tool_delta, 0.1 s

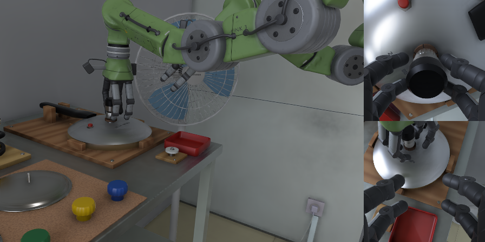R -14 157 863, -64 77 9, 14 0 99, 44, tips 18 -30 147, 18 29 147, -18 29 147, -18 -30 146. L -158 256 854, 0 100 0, -47 0 88, 36, tips 18 26 147, 18 -26 147, -18 -26 146, -18 26 147. Base. Camera 321, 2 30 95, 100 -8 0

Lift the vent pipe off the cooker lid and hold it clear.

R500500500500500500501t500500500i500500500m500500500r500500500 L504491500500500559499t500500500i500500500m500500500r500500500 B500500500
